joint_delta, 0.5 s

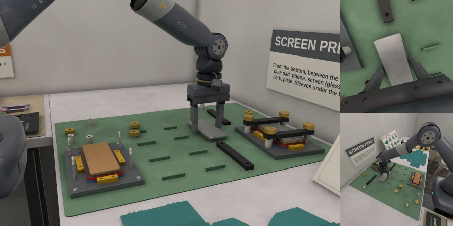R joints -7 64 57 0 59 97, 646 71 21, 0 0 -100, -100 0 0, 68. Torso joints 523. Base. Camera 236 -635 320, 37 88 -31, 92 -38 1

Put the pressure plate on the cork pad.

R499501498499503501483 B500500500
